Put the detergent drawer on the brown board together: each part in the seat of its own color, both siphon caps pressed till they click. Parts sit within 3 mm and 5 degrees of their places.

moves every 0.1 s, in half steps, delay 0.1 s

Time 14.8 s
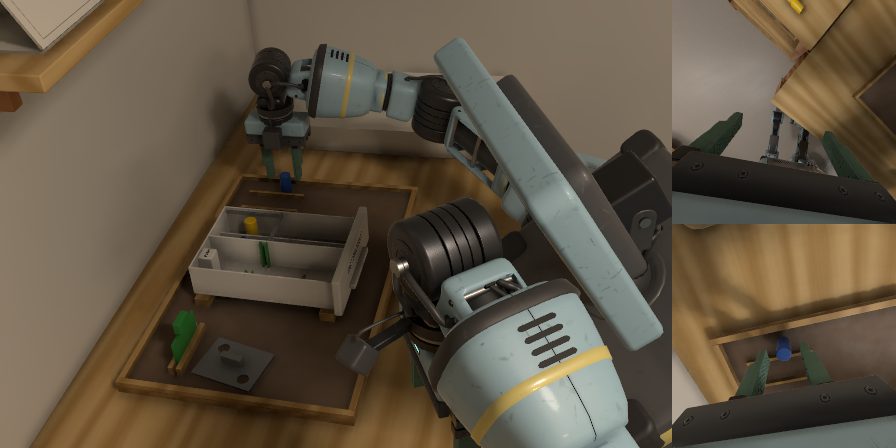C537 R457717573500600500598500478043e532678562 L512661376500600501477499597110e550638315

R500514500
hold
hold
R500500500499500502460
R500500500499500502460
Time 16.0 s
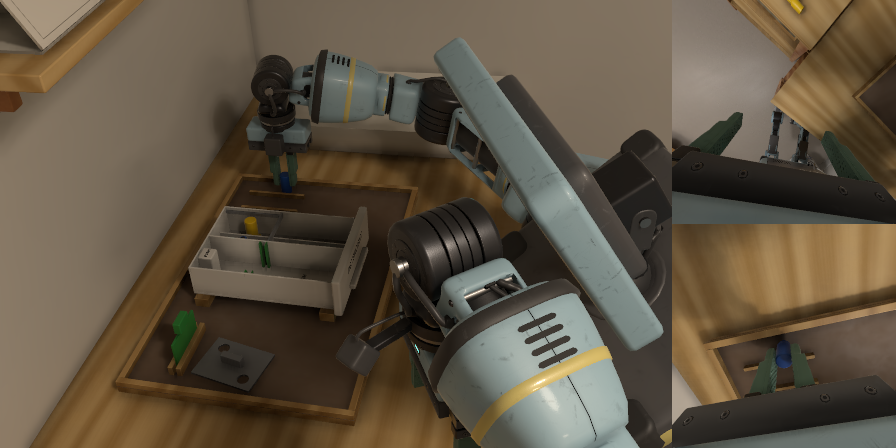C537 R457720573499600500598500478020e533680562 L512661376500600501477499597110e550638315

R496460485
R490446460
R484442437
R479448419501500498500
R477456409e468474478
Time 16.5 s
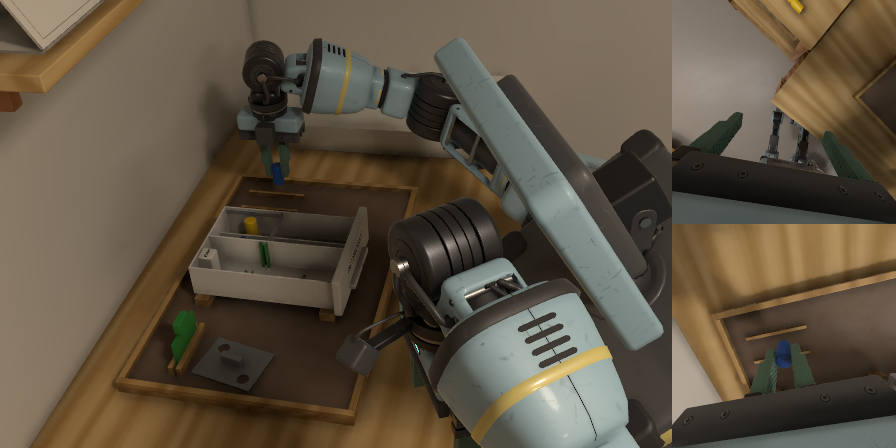C537 R454707560500600500598500478020e528676559 L512661376500600501477499597110e550638315

R476460407e467468476
R474462406
R475466404500502500500
R475470404
R476480407
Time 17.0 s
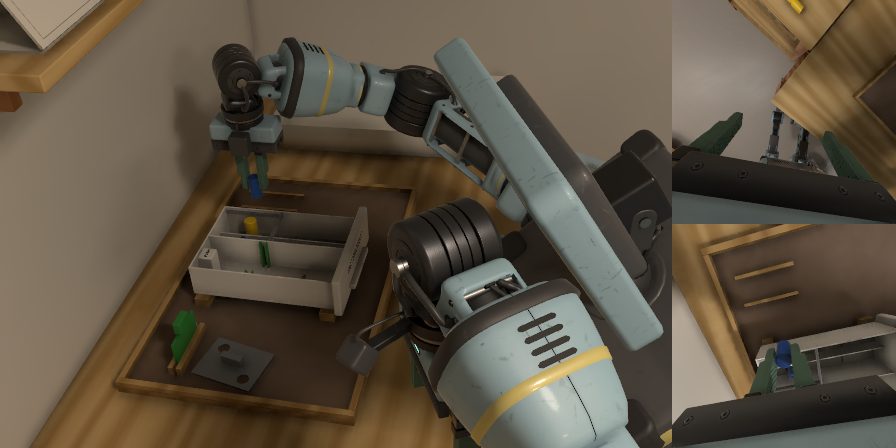C537 R448697537500600501597500477020e521669553 L512661376500600501477499597110e550638315

R478492412
R485518435
R490542460
R494544484
R499532497
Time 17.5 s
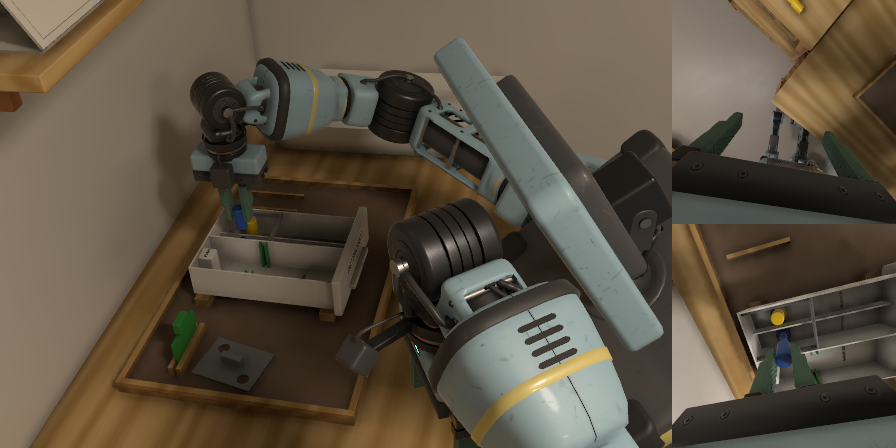C537 R444701519501600500597500477020e513668546 L512661376500600501477499597110e550638315

R502516501
hold
R500500500
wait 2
R499504502
R501510503501500503500
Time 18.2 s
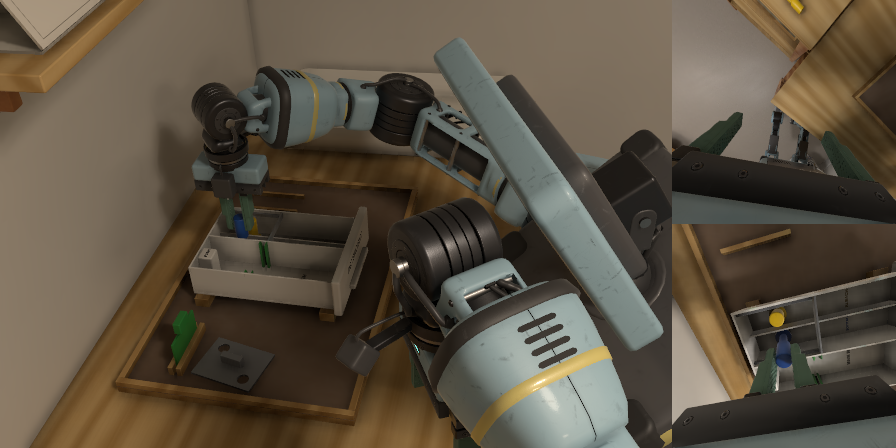C537 R444704519500600500597500477020e513669547 L512661376500600501477499597110e550638315

R501514503
R500516500
R500522500
R500530500
R500530500
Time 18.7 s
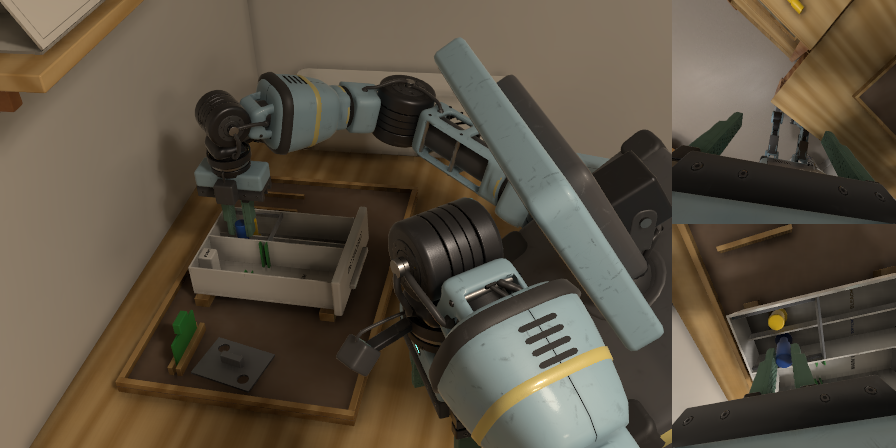C537 R444708519499600501597501477020e514671548 L512661376500600501477499597110e550638315

R500526500e505504504
R500524500e503502504
R500522500e501506503
R500532500e503510504
R500540500e499512502
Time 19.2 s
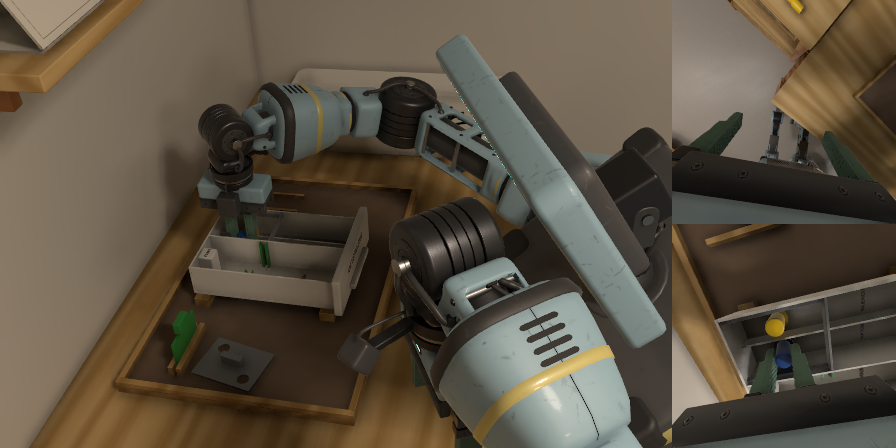C537 R444714519498600501597502477020e515672549 L512661376499600501477499597110e550638315

R502540501e501508503
Re501506503
hold
hold
R501514503
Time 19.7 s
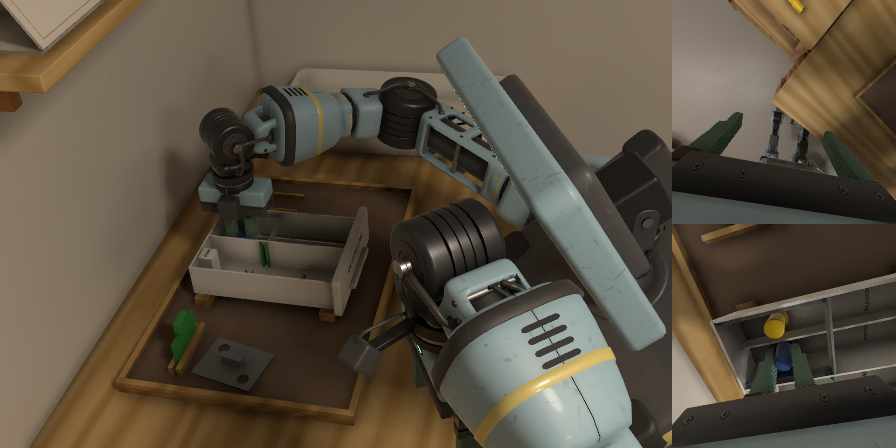C537 R444715519498600500597502477020e515672549 L513661376500600501477499597110e550638315

R501504503501500498512
R502500501501500498500
hold
hold
R498496499
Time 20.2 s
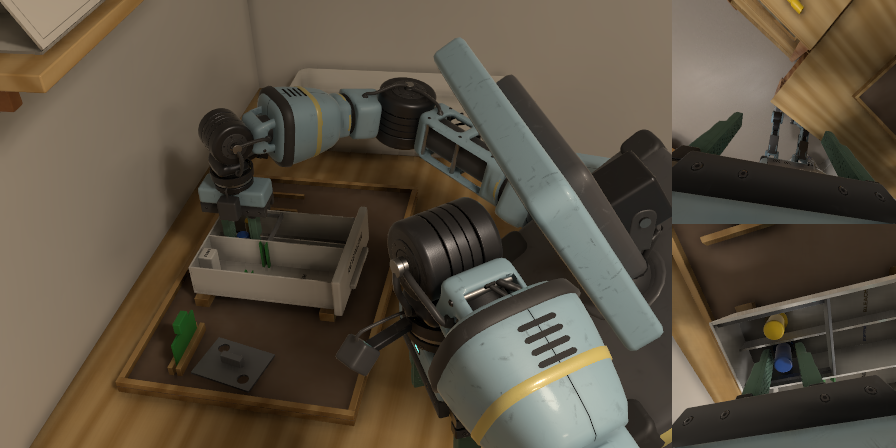C537 R444715519499600501597501477032e515672549 L512661376500600501477499597110e550638315

R497480501
R500462500
R501444494
R500438487500502500526
R499450460500504500500
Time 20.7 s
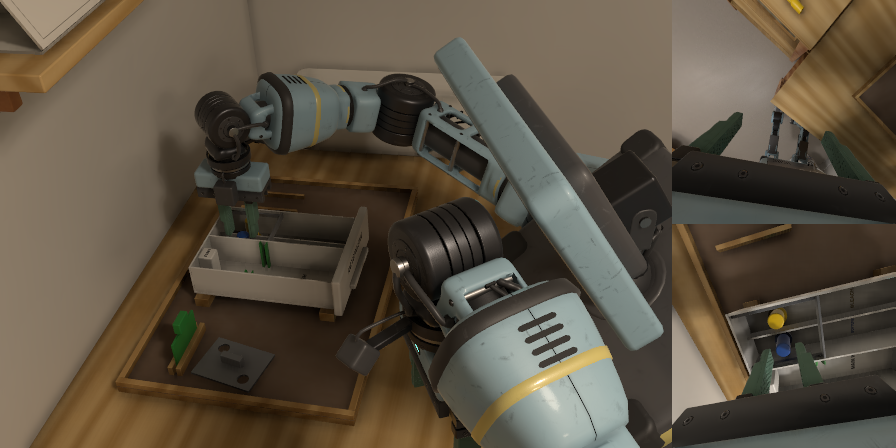C537 R444706518499600501597501477033e514670548 L512661376500600501477499597110e550638315

R501470429499506497500
R500486411501508498500
R502498403500510500500e472480462
R503506402500510500500
R503510402498508499500
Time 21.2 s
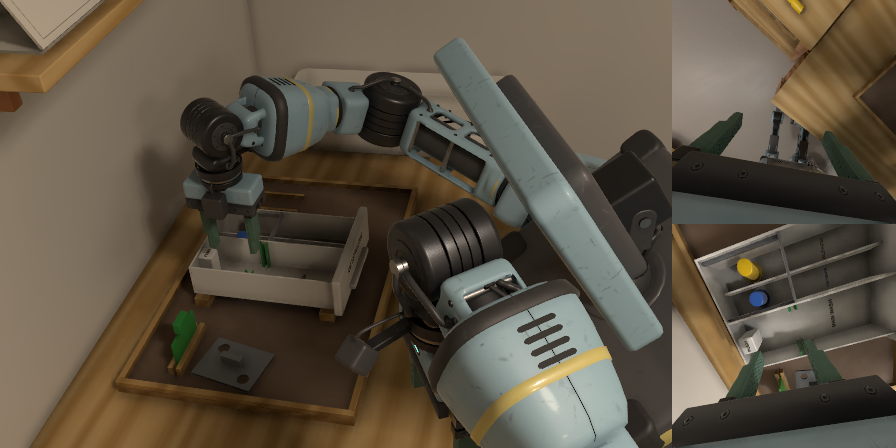C537 R444700497500600501595500470058e507665540 L512661376500600501477499597110e550638315

R501512401498508499500
R501514401500508500500
R500520402500508500500
R501528410498508499500e470498446
R502538426498508499500
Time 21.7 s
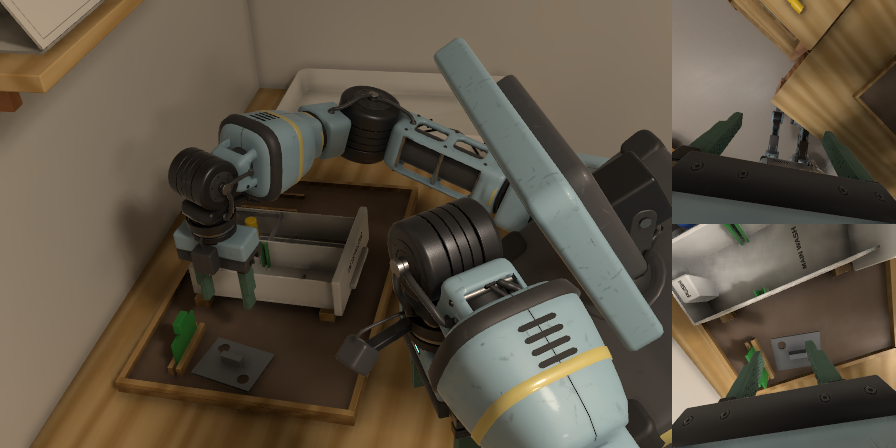C537 R444705470501600500593499463058e498663526 L512661376500600501477499597110e550638315

R502544445500506500500
R501540470500504500500
R499528488
R501514498500502500500
R500504500
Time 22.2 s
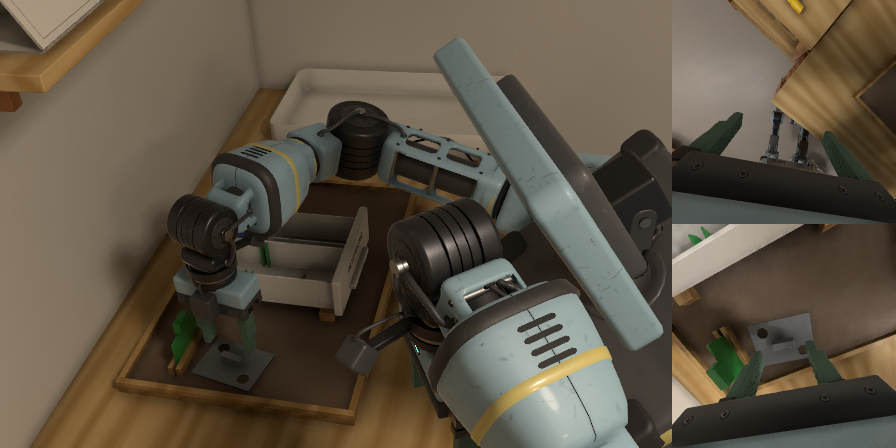C537 R445714459501600500591499458058e494666519 L512661376500600501477499597110e550638315

hold
hold
R500514500499500502500
R498528499
R497534501499500502500
R500532500
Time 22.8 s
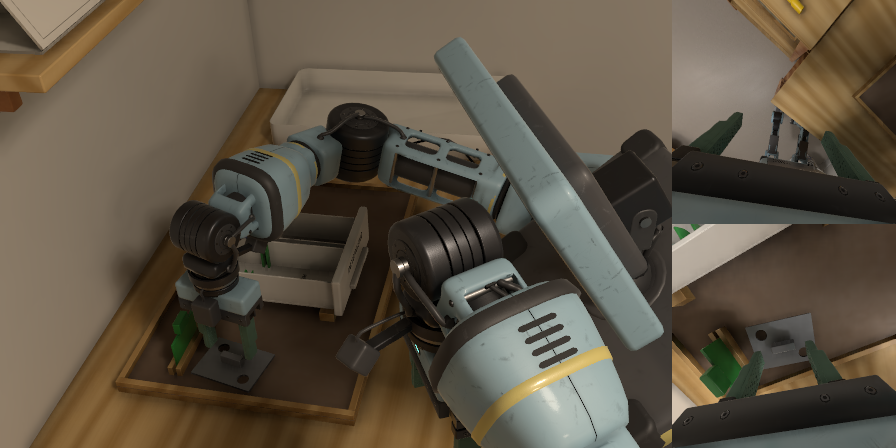C537 R444717459500600500591500458058e494667519 L512661376500600501477499597110e550638315

R500522500
R500512500
R500506500
hold
hold
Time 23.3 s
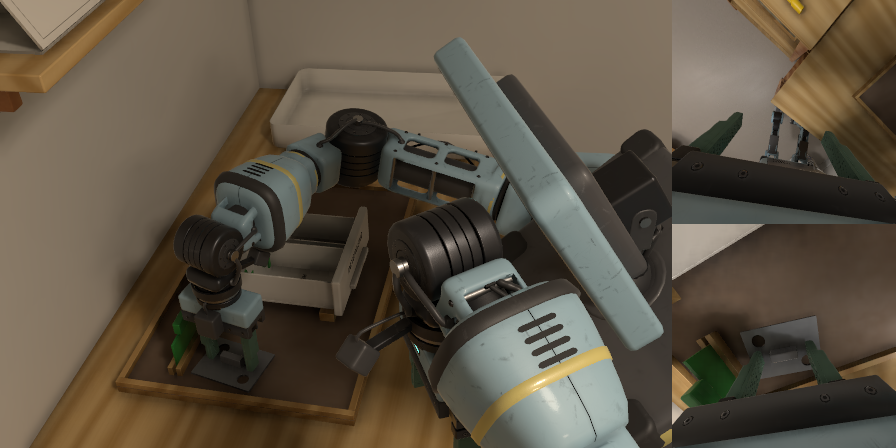C537 R444723459500600500591500458058e494670520 L512661376500600501477499597110e550638315

R500500500500500500460
R500500500500500500460
R500500500500500500460
R500500500500500500463
hold
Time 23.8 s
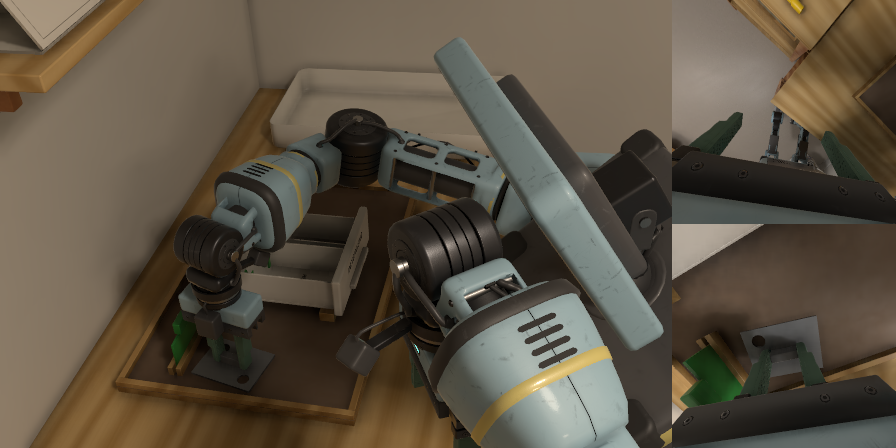C537 R444723459500600500591500458035e494670520 L512661376500600501477499597110e550638315

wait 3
R500480500
R501456503500498500500
R500430509502496501500e506466496
R499416521504494502500e513456502
R500414542504492502500
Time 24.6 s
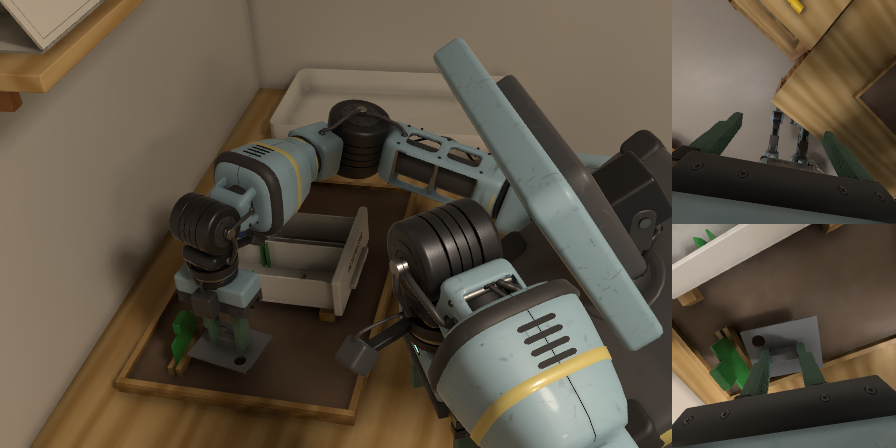C537 R444711461499600501592501460035e494666520 L512661376500600501477499597110e550638315

R500424564503492499500
R500448584503494499500
R499470595502494501500
R501486600504492502500
R502496603504492500500
